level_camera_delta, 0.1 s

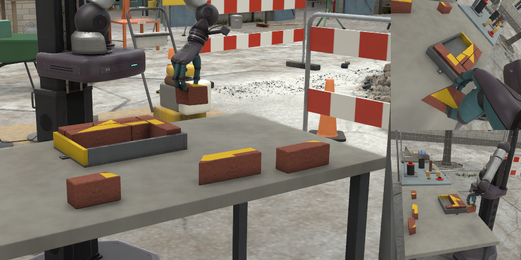R -20 389 2061, 5 100 6, -69 7 -72, 42, tips 15 19 124, 24 75 125, 7 76 125, -10 43 56, -22 42 51. Base. Camera 1340, 0 25 97, 100 0 0

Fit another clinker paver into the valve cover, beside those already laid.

R453498446502474498485t503534489i497482496m499483495r500500500l500500500 B500500500
